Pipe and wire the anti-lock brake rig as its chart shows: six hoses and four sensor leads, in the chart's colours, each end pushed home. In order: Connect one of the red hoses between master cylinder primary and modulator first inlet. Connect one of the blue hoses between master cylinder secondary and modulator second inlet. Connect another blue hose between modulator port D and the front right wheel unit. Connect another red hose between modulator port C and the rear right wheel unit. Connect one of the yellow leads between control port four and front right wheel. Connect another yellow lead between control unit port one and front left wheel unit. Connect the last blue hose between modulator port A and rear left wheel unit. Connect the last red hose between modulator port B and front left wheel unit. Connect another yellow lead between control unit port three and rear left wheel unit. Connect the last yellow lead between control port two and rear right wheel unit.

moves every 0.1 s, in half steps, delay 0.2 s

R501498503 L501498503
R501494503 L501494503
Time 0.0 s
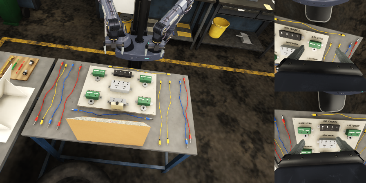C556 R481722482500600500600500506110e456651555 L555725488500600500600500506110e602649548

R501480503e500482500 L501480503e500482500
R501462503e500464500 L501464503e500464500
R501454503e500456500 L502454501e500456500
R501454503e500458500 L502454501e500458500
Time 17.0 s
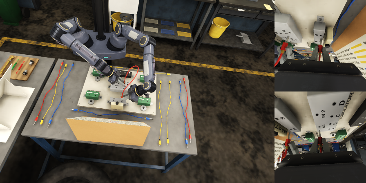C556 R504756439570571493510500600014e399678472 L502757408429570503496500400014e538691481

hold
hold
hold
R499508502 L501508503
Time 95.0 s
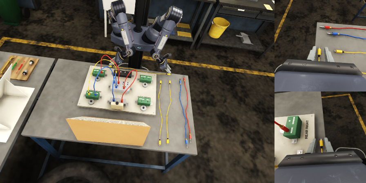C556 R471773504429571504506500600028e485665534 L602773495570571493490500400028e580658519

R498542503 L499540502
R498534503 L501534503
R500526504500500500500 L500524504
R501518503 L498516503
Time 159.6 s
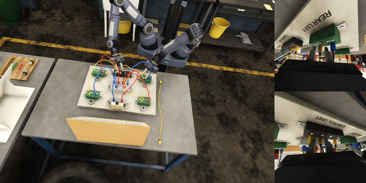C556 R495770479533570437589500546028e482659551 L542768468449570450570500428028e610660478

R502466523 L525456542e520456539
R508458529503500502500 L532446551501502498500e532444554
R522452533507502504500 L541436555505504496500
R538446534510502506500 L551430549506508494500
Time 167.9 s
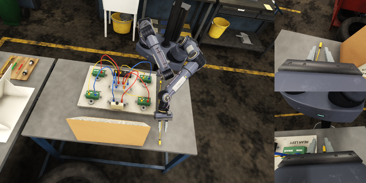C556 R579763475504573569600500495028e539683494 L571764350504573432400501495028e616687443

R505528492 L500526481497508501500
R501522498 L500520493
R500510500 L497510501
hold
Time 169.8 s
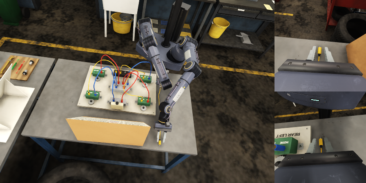C556 R581779471505570571600500492028e544699489 L570779340496571430400500506028e615703439

R499510502 L501508503
R499504502 L500504504
hold
hold
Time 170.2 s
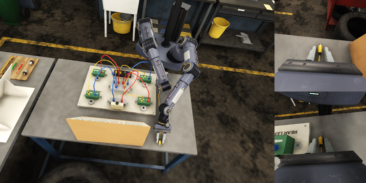C556 R581784471506571571600500492028e545702488 L571784340495571429400500506028e614705438

R499502502500500500472 L498500503500500500472
hold
hold
hold
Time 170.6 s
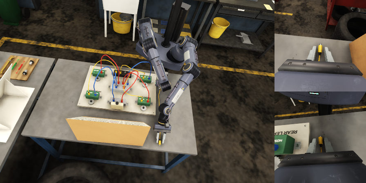C556 R581784471506570571600500492028e545702488 L571784340496570429400500506029e614705438

hold
L498500503
hold
hold
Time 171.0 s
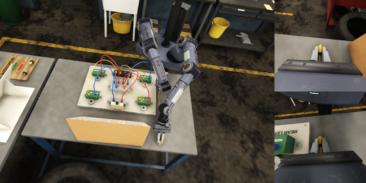C556 R581784471506570571600500492012e545702488 L570784340496570429400500506013e614705438

R497480505 L499480509503498499500e507494500
R495458508497496501500 L498458515503496499500e511476502
R487440513496490500500 L497434527506490499500
R482432517496486500500 L496422540512486500500
R475426520493482500500 L494414551516482501500
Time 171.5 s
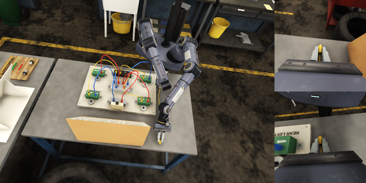C556 R580780471505571570600500493012e544698489 L570780341497571430400500505012e615703439

R473424523493480500500 L494412558519478500500
R471426524491478499500e479434529 L491412563521474501500
R468426525490476501500e476436534 L490410567522472502500
R465428525488476500500e478436538 L489414569524472503500
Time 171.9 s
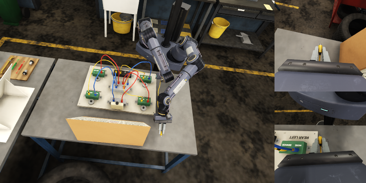C556 R575762475495575566600500508012e540679496 L569760353506579440401500489012e615686444

R465428525489476498500 L487412572525472506500
R466432523489476498500 L488416571523470508500
R466434523488476497500 L488418571523470508500
R463436524489476495500 L484420573522470510500
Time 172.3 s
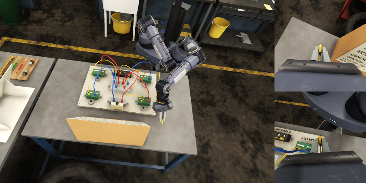C556 R568747480485581557597500526012e534665506 L567742367514589456405499469012e613677448

R463440524489476495500 L483424572520470510500
R463440521489476495500 L484426570521468511500
R464442522489478495500 L484428570520468513500
R464446522490480494500 L484432570520470513500
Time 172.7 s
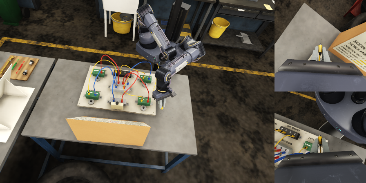C556 R561735484479585547591500541012e529656515 L564727380515595471413499451012e611672452

R464448520488480492500 L483434567517470514500
R464450520488480492500 L481438566516470515500e501486510
R464452520488480492500 L481442564516470515500e505488510
R465456518489482491500 L482446562515470517500e508484510
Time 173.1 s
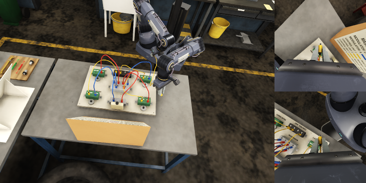C556 R553723488476590536583500556012e523647528 L560712395510599488427499432012e610667456

R464458515489482491500 L479446563513468518500
R464460515489482491500 L480450561513470518500
R464462515489484491500 L480452558511470519500
R464466515489486491500 L479458555510470518500
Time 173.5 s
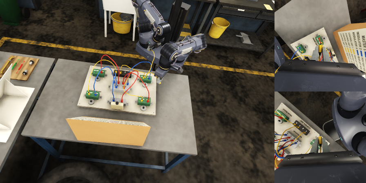C556 R545713492478595524574500567012e516642542 L556700408499600500445499416012e613662459

R463466514490486489500 L477460554509468520500
R464470512490488489500 L477466554507468519500
R463476510490490489500 L478470553506468520500
R461480509489490488500 L479474548504468519500
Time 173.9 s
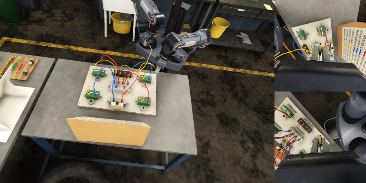C556 R536705495485598513565500576012e511639559 L550690421482598505469500405012e621655465

R462484507490492486500 L478478545503468518500
R461488506490494486500 L475486546503468518500
R457494504488496485500 L474492545502468520500
R453500503488496485500 L473496542501468517500
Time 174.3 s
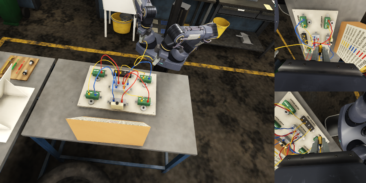C556 R527701496494600505560500580012e510638570 L545685432467595502494499400012e629649472

R448506503488496485500 L471500541498466515500
R444510502488496485500 L469506542498466515500
R438514503489496484500 L468512543498466515500
R436520504489496484500 L467516545496464514500
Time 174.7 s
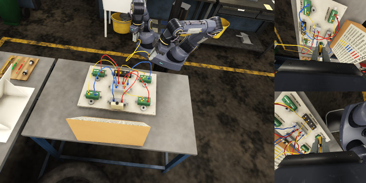C556 R516702496505600496557500582012e511639578 L539685440457590491519500402012e634644480

R432522502487498482500 L467518545494464513500
R432524502486498484500 L466520542495466511500
R431528501488498485500 L466524542495466511500
R432530499489498484500 L467530541495468508500
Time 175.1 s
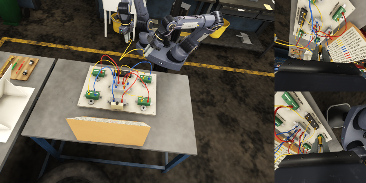C556 R502706496519597488555500583012e510639579 L531689450452585476544500410012e634641486

R432532499489498484500 L468532539495468508500
R430536498489498484500 L467534541495468508500
R428538497491498485500 L467538541493468507500
R427542496489498484500 L468546539494468506500
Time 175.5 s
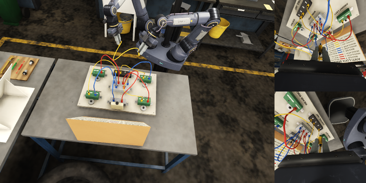C556 R486713496531593480554500584012e503641574 L523696458454580461565500424012e626639489

R425546495489498484500 L467552541494466506500e425506507
R423552491489498484500 L467558541494466506500e415512510
R422556488487498482500 L467566541494468506500e408516517
R423562484487500482500 L470578540492470505500e401522522
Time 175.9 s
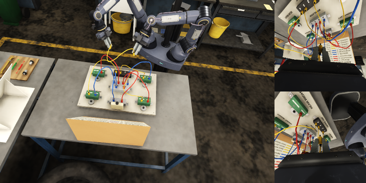C556 R469723495543586474552500585012e490650566 L515707467463576447582500442012e610641491

R429562481489500484500e423582468 L473582535492472505500
R440564476491500487500 L478592531495476504500
R450566470493500488500 L481596526496480502500
R463564465494500491500 L487600520499484502500
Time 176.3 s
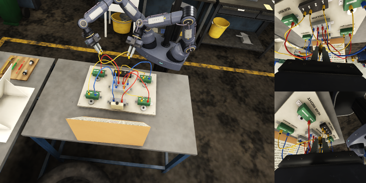C556 R452737491555577468551500586012e474667558 L508724475473572436592500462012e589647496

R474562462494500494500 L490598515499490502500
R486556463496500495500 L496596510499494502500
R497546465498500496500 L498584506
R505536470498500499500 L502568504500498500500
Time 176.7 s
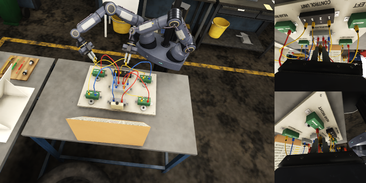C556 R444752483560572465551500586012e466684549 L504747478480570432596500472012e573656501

R508528477 L503554502
R506520483 L502540501e477526495
R505512489 L502526501
R503504495
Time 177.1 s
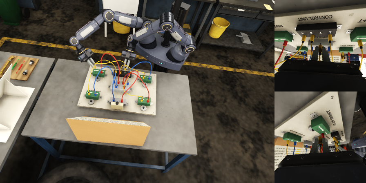C556 R444760477561571464550500586012e464691545 L504761479481570431596500473012e566663501

L504502500
hold
R504498500
L502498501
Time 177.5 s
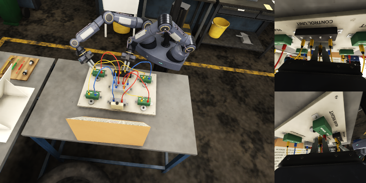C556 R444761476561571464551500586012e464691544 L504764479481570432596500473012e565664501

hold
R504496500
R507496500
hold
hold
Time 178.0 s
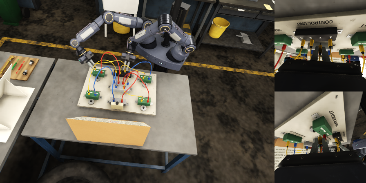C556 R445761475561571464551500586012e464691544 L504764479481570432596500473012e565664501

hold
R501508498 L504508498
R502518497 L503516495
R502518497 L502518497
R503514499500500500500 L503514499502500501500
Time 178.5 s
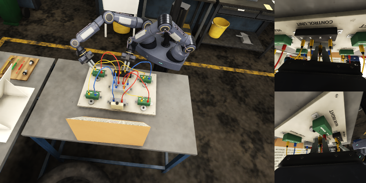C556 R445762475561571464551500586012e464692544 L504765478481570431596500473012e564665501

R503514502 L502514501
R503516502 L503516499
R502512501500500500500 L504514500
hold
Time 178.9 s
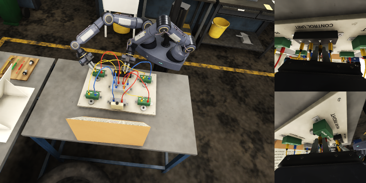C556 R445766475561570464550500586012e464695543 L504768478480570432596500473012e562667501

hold
hold
R502514501 L503514499
R502520501 L503520499
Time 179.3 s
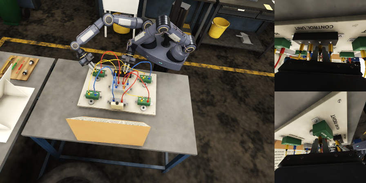C556 R445766475562570464550500586012e463695543 L504769478480570431596501473012e562667502

R502522501 L503522499
R503520499 L503518499
R503518499 L504518500
hold
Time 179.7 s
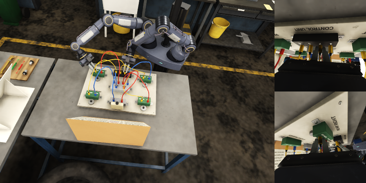C556 R445768475562569464550500586012e463697543 L504770478480570431596501473012e561668502

hold
R503508499 L503510499
R503502499503500502516 L504502500504500498516
R503500499 L504500500
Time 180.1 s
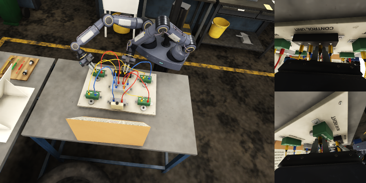C556 R445768475562569464550500586012e463697543 L504770478480570431596500473012e561668502

hold
hold
R502498501
hold
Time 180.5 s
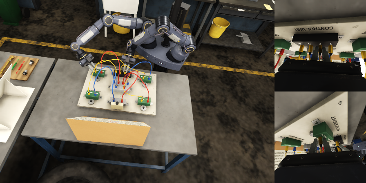C556 R445768475562570465550499587028e463696543 L504770478481570432596500473012e562668502

hold
hold
hold
hold
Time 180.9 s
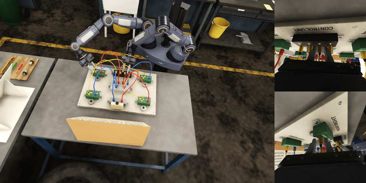C556 R444768475562570465550499587028e463696543 L504770478481571432596500473028e562668502

R502496501 L502496501
R497486505 L502482511
R491472511 L507468523
R484460518500502500500 L510454537503500499500
R476454527500504500500 L512446548506500499500
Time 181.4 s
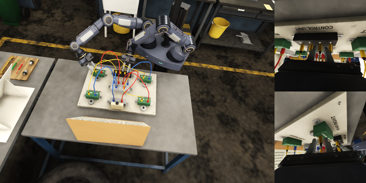C556 R443765476562570465550499586028e463695544 L504767480481571432596500473028e563665503

R467456545500512500500 L518450557512502496500
R461462561500520500540 L524460563518502495540
R460458562500518500540 L526458564518502495540e530474491
R466456550499512502540 L523458557514502497540
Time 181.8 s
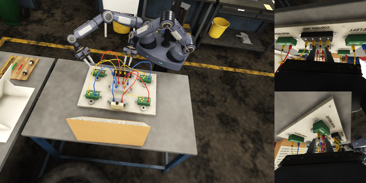C556 R435756485558570459558499582028e463689551 L508756492482577438596500472028e570658504

R472464539499510502540 L520464546511500498540
R481478530500506500540 L518478535507500497540
R492496516500504500540 L512496515504500498540
R504510500500502500531 L504510498503500499540
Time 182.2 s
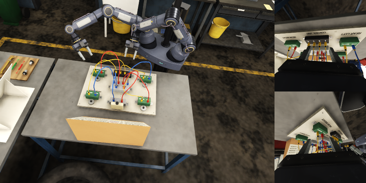C556 R428749494554571455564500577079e463686557 L512749503483582445596500471068e575653504

L503510492500500500540
R504502500 L504502498500500500540
L503498502500500500540
R503498502 L502498501500500500540
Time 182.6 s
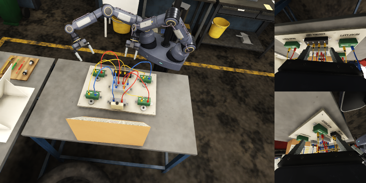C556 R429750494554570454565500576110e463686558 L512751502484582446596500471068e575654503

L502500501500500500532
hold
hold
hold
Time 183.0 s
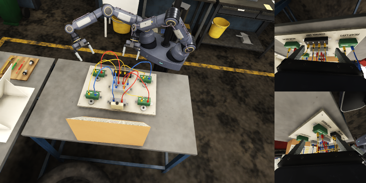C556 R429750494554571454565500576110e463686558 L512751502484583446596500471110e575654503

hold
hold
L503498499
L506498499
L507500497
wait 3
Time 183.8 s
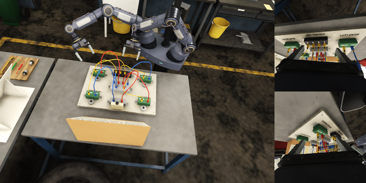C556 R429750494554571454565500576110e463686558 L512751502484583446596500471110e575653503

hold
hold
hold
hold
